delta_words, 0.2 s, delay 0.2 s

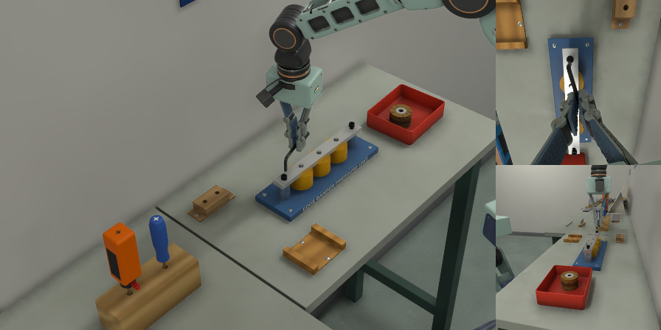R 57 1071 1327, 4 100 7, -87 0 50, 4. Base. Camera 1199, -3 65 76, 100 4 0

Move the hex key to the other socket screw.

R right 10 up 16 away 24 ccw 15 close 4 B500500500
